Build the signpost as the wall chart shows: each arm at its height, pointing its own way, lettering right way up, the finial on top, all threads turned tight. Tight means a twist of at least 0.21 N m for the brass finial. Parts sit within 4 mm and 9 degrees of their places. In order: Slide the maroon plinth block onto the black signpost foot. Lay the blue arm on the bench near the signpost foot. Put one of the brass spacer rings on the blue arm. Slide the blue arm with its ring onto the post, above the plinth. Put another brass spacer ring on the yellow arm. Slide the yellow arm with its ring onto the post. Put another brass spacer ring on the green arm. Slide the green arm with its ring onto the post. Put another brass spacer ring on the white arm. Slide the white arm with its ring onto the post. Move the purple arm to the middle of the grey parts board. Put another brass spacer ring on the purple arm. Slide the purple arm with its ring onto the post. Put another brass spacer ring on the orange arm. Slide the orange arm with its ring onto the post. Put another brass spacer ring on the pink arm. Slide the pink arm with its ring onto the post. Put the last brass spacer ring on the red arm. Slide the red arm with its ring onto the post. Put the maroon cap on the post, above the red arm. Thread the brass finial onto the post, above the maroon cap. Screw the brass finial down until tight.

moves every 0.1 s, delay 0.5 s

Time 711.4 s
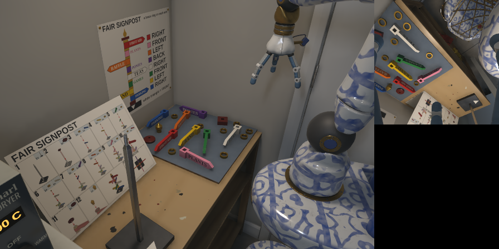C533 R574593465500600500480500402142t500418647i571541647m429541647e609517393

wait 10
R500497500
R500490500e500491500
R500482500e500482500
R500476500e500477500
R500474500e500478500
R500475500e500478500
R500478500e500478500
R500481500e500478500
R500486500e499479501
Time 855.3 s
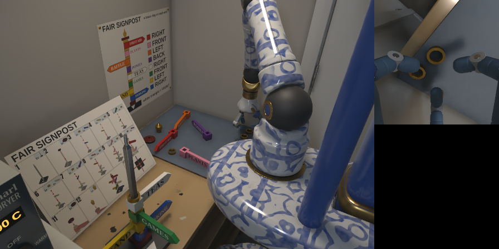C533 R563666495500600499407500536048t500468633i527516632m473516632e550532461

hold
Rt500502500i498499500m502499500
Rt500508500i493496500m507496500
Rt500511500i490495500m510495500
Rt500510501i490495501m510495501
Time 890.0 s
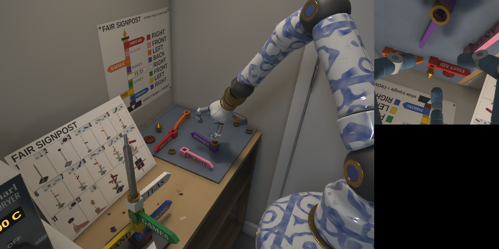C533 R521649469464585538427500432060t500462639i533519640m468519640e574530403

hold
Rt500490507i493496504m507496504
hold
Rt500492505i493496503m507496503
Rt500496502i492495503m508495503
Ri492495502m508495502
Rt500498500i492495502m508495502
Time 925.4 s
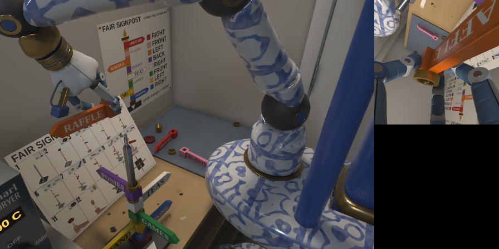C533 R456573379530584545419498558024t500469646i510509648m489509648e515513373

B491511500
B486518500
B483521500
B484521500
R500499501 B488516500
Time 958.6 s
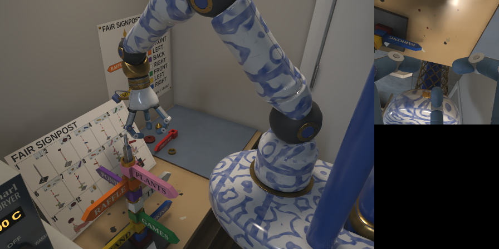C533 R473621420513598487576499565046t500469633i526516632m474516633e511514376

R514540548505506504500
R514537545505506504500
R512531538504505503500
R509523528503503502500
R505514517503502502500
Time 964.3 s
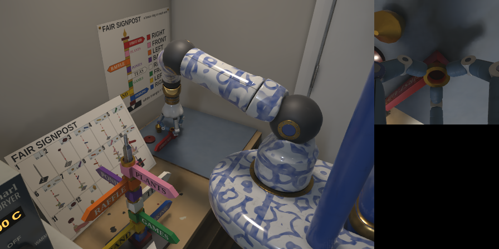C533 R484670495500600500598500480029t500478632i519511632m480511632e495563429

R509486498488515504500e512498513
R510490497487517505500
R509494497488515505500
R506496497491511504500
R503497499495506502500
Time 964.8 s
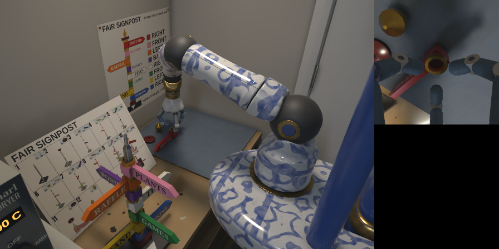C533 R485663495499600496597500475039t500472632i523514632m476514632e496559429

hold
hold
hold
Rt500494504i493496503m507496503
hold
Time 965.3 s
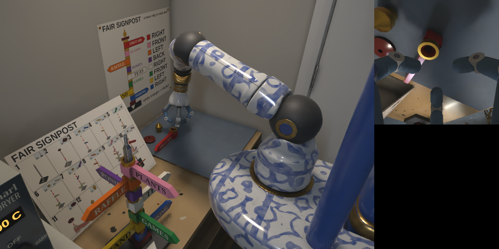C533 R489659493489597479588499452046t500469632i527515632m473515632e502559436

Ri493496503m507496503
Rt500498502i492496503m508496503
Ri492496502m508495502
Ri492495502m508495502
Rt500500501i492495502m508495502
Ri492495501m508495501
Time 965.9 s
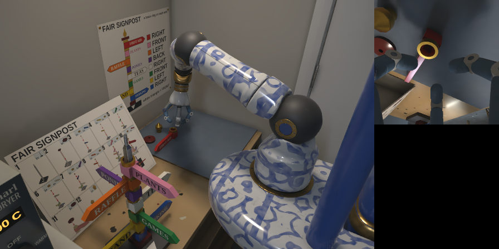C533 R489659493489597478587499451041t500464636i521512635m479513635e503559436

Rt500500501i492495501m508495501
Rt500499501i496497502m505497502
Ri499500503m501500503
Rt500498502i501502504m499501504
R500501500t500497503i502502504m497502504
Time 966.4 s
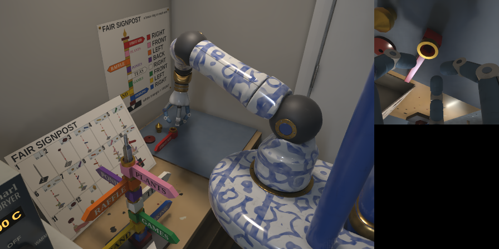C533 R489659493489597478587499451024t500463638i510506639m490505639e503559436

R500508499501501500500t500495504i502502504m497502504
R500517499t500495504i502501502
R500523500t500495503
R500525500t500495503
R499520501t500494502
R497513501
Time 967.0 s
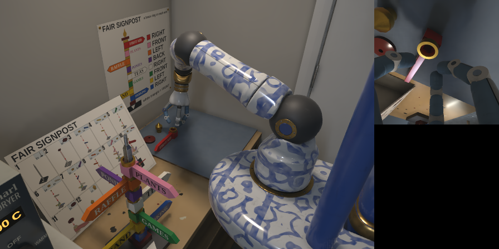C533 R489659493489597479587499451024t500460641i509505645m491505645e503559436

R497506501
hold
R500500500
hold
Rt500511501
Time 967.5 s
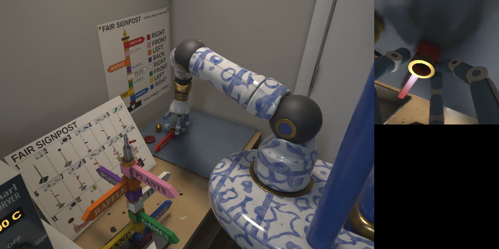C533 R488670493489597479587499451033t500451646i510506647m489506647e503566439

Rt500520500
hold
hold
Rt500512498m501499499
Rt500516497i500496499m501497498
Rt500519496i500494499m501495498
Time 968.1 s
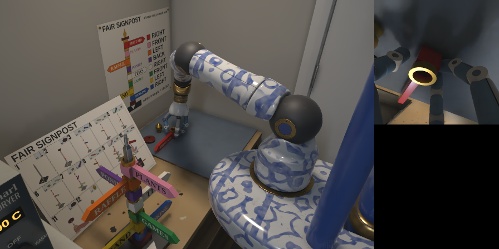C533 R488671493489597479587500451030t500456647i510506647m489506647e503567439

Rt500520495i500491498m502491497
Rt500520493i499487497m502488497
Rt500520492i499484496m502484496
hold
hold
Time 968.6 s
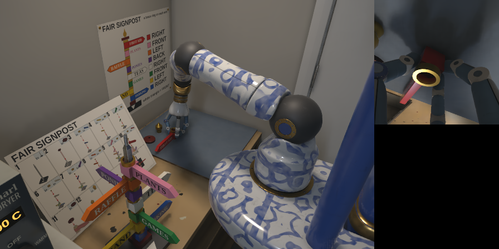C533 R488671493489597479587500451024t500468648i510509647m490509647e502567439

R500496501498500501500
R500491501496500501500
R500484501
R500477500
R499464499
R498453498499499500500e499474489
R495448494499495500500
R490448489499492500500
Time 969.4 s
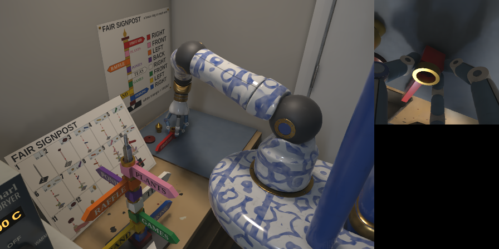C533 R488670494488597477587499451023t500468648i511508647m490508647e504566440

R486451483500488499500
R481456477500483499500
R475462469499478500500
R471467462499473500500
R469469454499468499500
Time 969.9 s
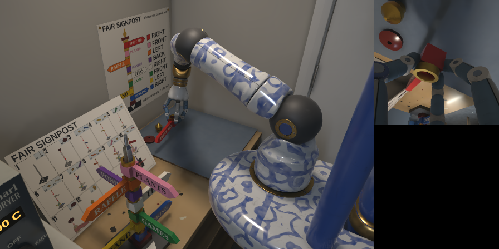C533 R487650492488596476588499453024t500468648i511508647m490508647e503555435

R468469448499465499500
R469469444499463500500e492479458
R472469443499463500500
R475469442500462499500
R479469441500462499500
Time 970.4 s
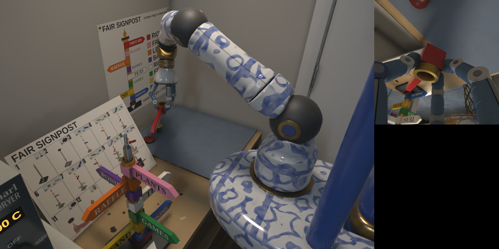C533 R477628479497596474599499484024t500468648i511508647m490508647e501541422

R483468440499462500500
R486468439499461499500
R489467438499460499500
R492467437499460499500
R497467438499460500500
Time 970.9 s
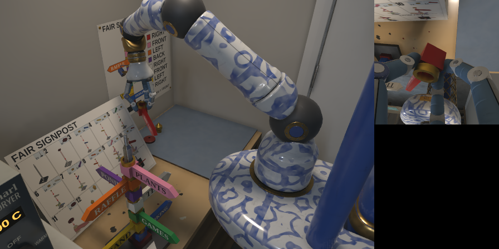C533 R461611447516596479584498554024t500468648i511508647m490508647e499527396

R501468438500459499500
R505468437500458499500
R508469437499457499500
R512471438499457499500
R515474441500457499500
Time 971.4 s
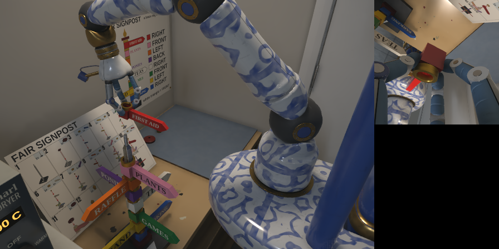C533 R456594416526596494529498596024t500468648i511508647m490508647e510514378

R517480448500462499500
R516486459500468499500
R512492472499477499500
R508496482499485499500
R504498491499493500500
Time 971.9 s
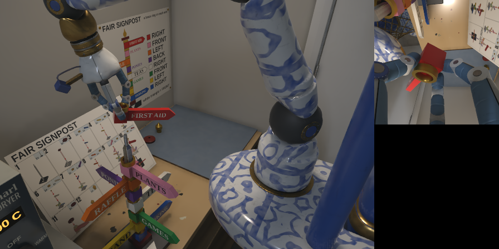C533 R460580388524596512461498592024t500468648i511508647m490508647e524506370

hold
R500500500500500499500
R500500500
hold
hold
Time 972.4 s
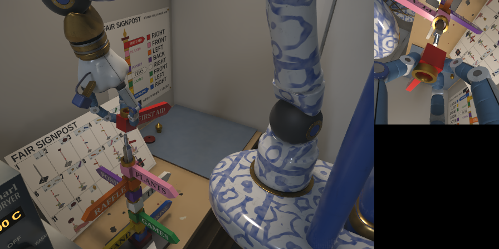C533 R467573368515596523419498559024t500468648i511508647m490508647e537501369

R496499498505501496500
R492500496510502491500
R492506496509502492500e476513480
R496512498505501495500
R500515500502501498500
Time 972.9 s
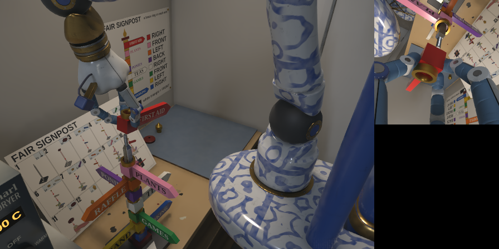C533 R467573368515596523419499559024t500468648i511508647m490508647e537501368

R500517501
R500519500
R501520500
R500521500
R500521500
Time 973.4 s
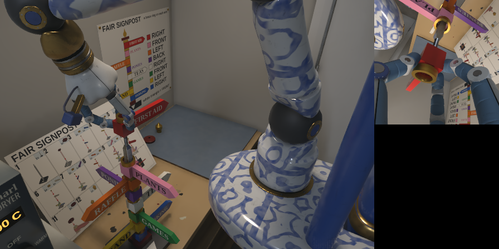C533 R465576367525591533420500560024t500468648i511508647m490508647e527506361

R500521500
R500519500
R500512500
hold
hold
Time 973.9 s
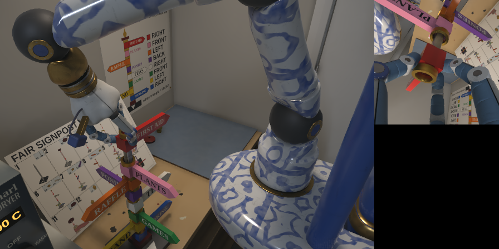C533 R465585367526591534421500561024t500468648i511508647m490508647e526507360

hold
hold
hold
Rt500502499i499499499m500498499
R501499499t500501500i500499500m500499500
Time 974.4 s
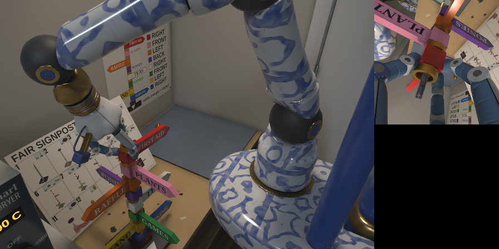C533 R465593367525591533421500561025t500466648i511508647m490508647e524508359

Rt500500501i501500500m499500500
R501499499t500499500i502500500m499500500
R501499499t500499500i502500500m498500500
R501496498t500498500i503500500m497500500
R498482493t500490500i505501494m494501494
R494468489t500482499i512504487m487504487
R492463488t500477499i525511487m479509489
R492467491500499500500t500483499i521511500m479511501
R495480495t500492499i514508507m486508507
Rt500499499i504502507
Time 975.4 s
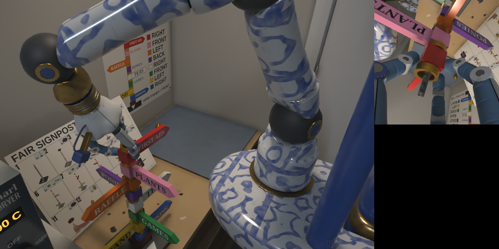C533 R465592366526591533421500561031t500464649i514511648m487511648e524508359

Rt500502499
Rt500503500i498499501
Rt500504500m501499500
Rt500504500
R498495501t500506500i496498494m505497494
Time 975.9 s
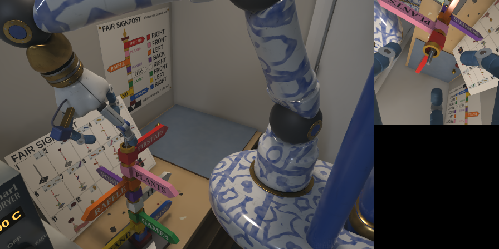C533 R462577361525591533420500560081t500440647i538522642m464521643e525508359

R495488501t500510500
R491486509499497501500t500512498i496498495m503498495
R485490521497494502500t500512494
R480494537496492503500t500510492
R475497551495489503500t500506501i492495497m508496497
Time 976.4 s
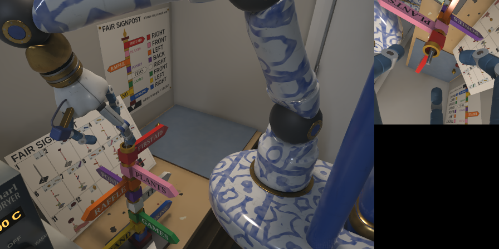C533 R462576361525591534420500560073t500446647i535520643m465520643e524508359

R474498560495487503500t500499500i500500499m500500499
R477499566494487504500t500502497i500500499m501500500
R481499568494487504500t500507495i495497498m505497498
R486499570494487504500t500501496i502501501m498501501
R490500570494487503500t500499498i503502501
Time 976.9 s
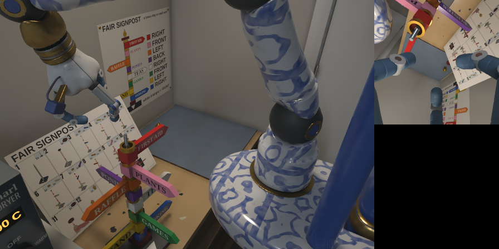C533 R454572372520593531415500553057t500462640i531518638m469518638e522508362

R494500571494488503500t500497499
R498499571495488502500
R502499571495488502500
R507500570495488502500e491511533
R511501570494489502500
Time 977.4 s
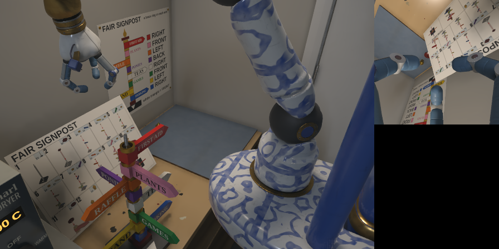C533 R443572407509597523405501531049t500466638i528516636m472516636e518509375

R514506568494489501500
R518513567495489501500
R520523562496490501500
R521533555496491500500
R519545546496493500500
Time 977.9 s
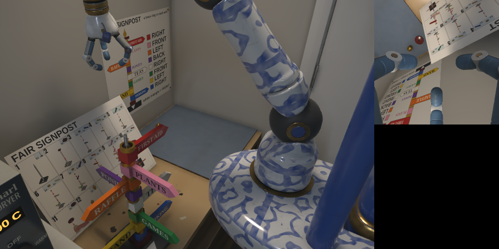C533 R443572443502599513401501510056t500464637i531518637m469518637e513514392

R516555537497494500500
R512562525499496500500
R508566515500498500500
R504568508500499501500
R502569505500499501500
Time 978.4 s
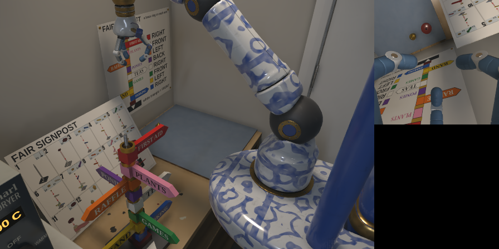C533 R453586477500600503400501491056t500464637i531518637m469518637e510526418

R502569504e488523508
R502570503501499500500
R502568503
R502563503
R501551502500500500500
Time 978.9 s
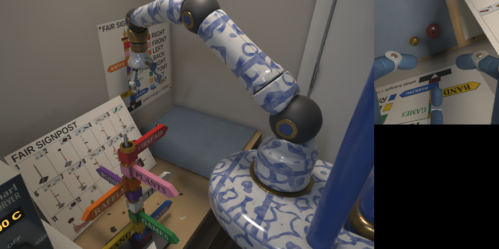C533 R457621486500600500401500486056t500464637i531518637m469518637e507536426

R500537500
R500521500
R500508500501500501500
hold
hold
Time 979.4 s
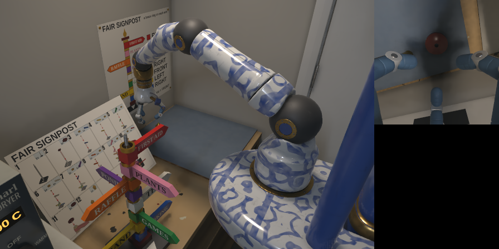C533 R458652488501600500401501485056t500464637i531518637m469518637e503549431

hold
R500510500
R500522500
R500532500
R500536499
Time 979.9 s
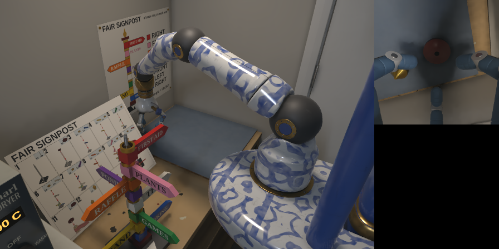C533 R458659488500600500401500485056t500464637i531518637m469518637e501555433

R499531499
R500522499
R500511500
hold
hold
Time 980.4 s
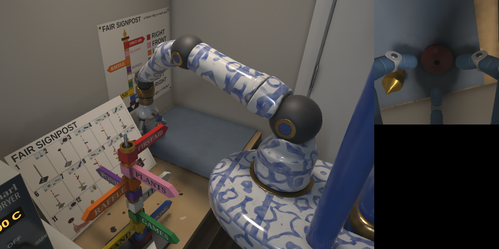C533 R458669488500600500401500485056t500464637i531518637m469518637e501561435

Rt500502499i497498497m502499497
Rt500506496i495497496m504498496
Rm504497496
Rt500504498i496498498m504497498
Rt500499503i499499500m501499500
Rt500502502i496498499m504497499
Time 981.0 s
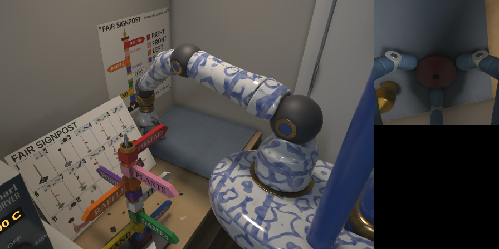C533 R458676488500600500401500485056t500464637i531518637m469518637e500567436

Rt500503501i495497498m505497498
Rt500504500i494497497m506497497
Rt500505498
hold
hold
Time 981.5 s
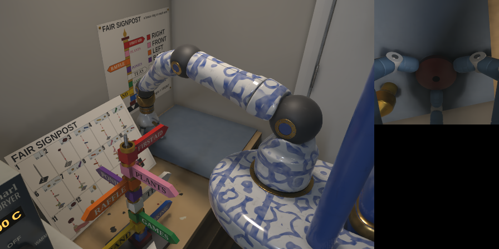C533 R458677488500600500401500485049t500467634i528516633m472516633e500568436

R499489499
R500474499
R501455499i496497498m504497498
R502442497e505458488
R503433492e507452483
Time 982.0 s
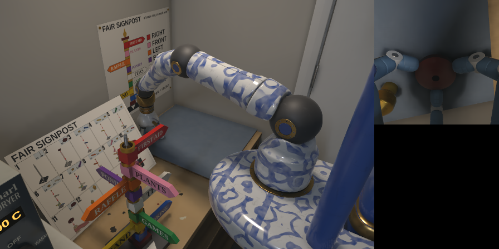C533 R458677488501600500401501485047t500467634i526515632m473515633e500568436

R505431487t500504498i495497499m504497499e509451480
R508431482
R510433477i495497498
R513435473499500499500
R514436469
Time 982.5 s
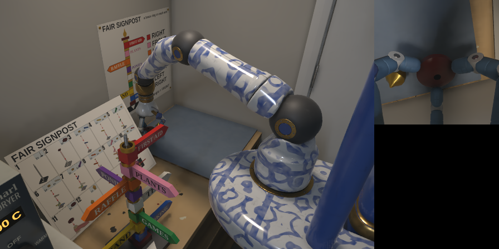C533 R459661488500600501401500485044t500469633i526514632m475515632e501555433

R513438465
R510440462
R507443458
R505445454
R502449450
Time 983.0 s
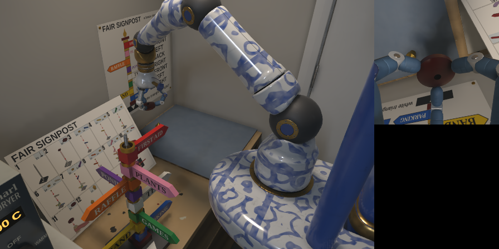C533 R464623476499600501401499485044t500469633i526514633m475515633e512523417

R499453447
R496460443
R495465439
R494472436
R493479434
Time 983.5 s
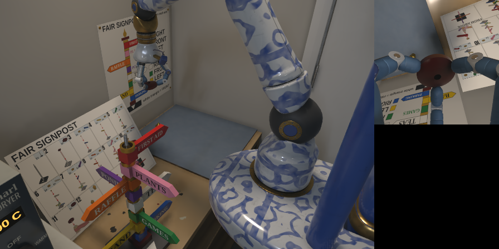C533 R468595457499600501401499485044t500469633i526514633m475515633e524509402

R493487431
R494493429
R497500429
R499505430
R502508434
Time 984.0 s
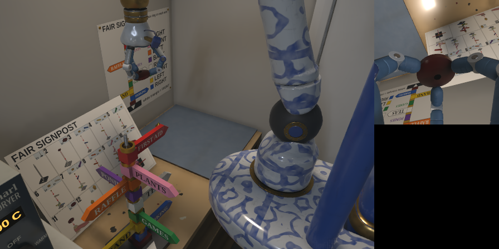C533 R466575427499600501401500485044t500469633i526514633m475515633e538501388

R505508440
R506506455
R505504470
R503502486
hold
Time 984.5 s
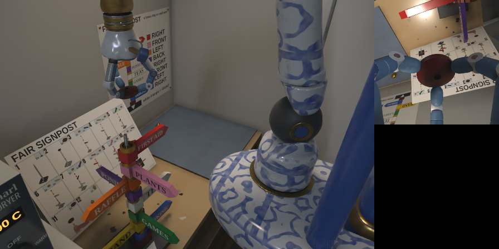C533 R465573391500600501401500485044t500469633i526514633m475515633e544499381

R500500500
R500500500499500500500
hold
hold
R501504493498500508500
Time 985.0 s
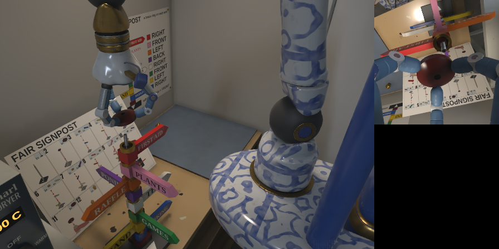C533 R467576370500600501401500485044t500469633i526514633m475515633e547498378

R502508487496500515500
R504510488496500513500
R502511493497500508500
R499508497
R500503499
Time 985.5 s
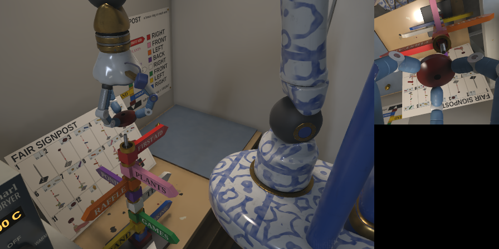C533 R467576370500600500401500485044t500469633i526514633m475515633e547498378

R501500500
hold
hold
R500500500m504496498
R499501500
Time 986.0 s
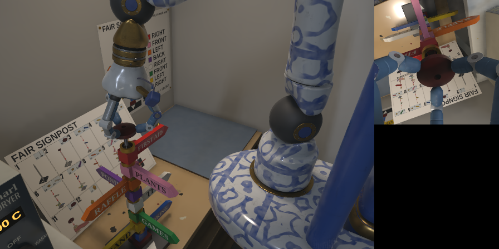C533 R467581366483598494403482486044t500469633i526514633m475515633e556497379

hold
R500501500
R500501500
R500501500
R500502500
hold
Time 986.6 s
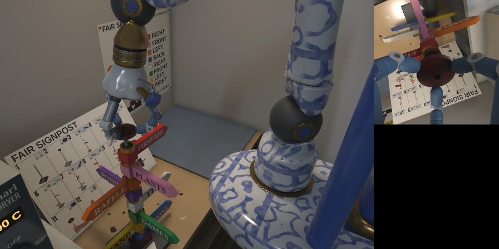C533 R467582365483598494403482485044t500469633i525514633m475515633e555497379

R500501500
R500501500
R500502500
hold
R500501500
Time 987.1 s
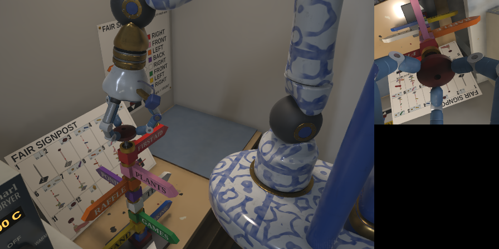C533 R467582365483598494403482485044t500469633i525514633m475515633e555497379

R500501500
R500501500
R500502500
R500503500
R500505500
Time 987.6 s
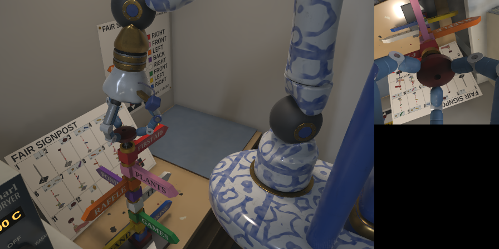C533 R467583365483598494403482485044t500469633i525514633m475515633e555497379

R500505500
R500505500
R500505500
R500506500
R500506500
